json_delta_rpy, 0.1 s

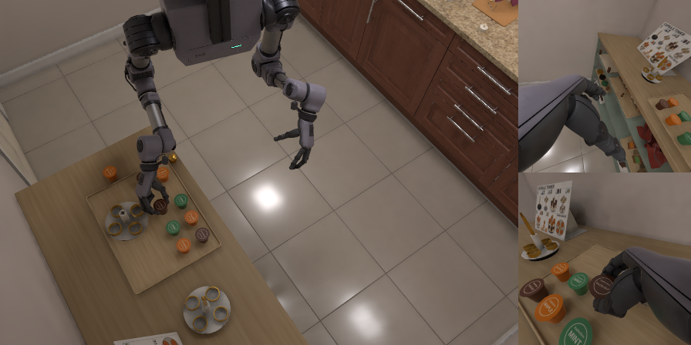R 355 -323 80, 52 32 -79, 53 -85 0, 36, tips 15 21 124, 23 72 125, 5 72 125, -11 40 61, -27 38 55. L 357 143 208, -2 -72 -69, -95 -20 23, 96, tips 15 12 123, 26 -105 124, 5 -106 125, -16 -106 122, -40 -102 103. Base. Camera 1156 -263 1614, -46 18 -87, 33 94 2

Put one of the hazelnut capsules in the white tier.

{"right": {"position": {"x": 6.6, "y": -3.3, "z": 21.1}, "rotation": {"roll": 0.0, "pitch": 0.0, "yaw": 2.4}, "grip": 0.22}}
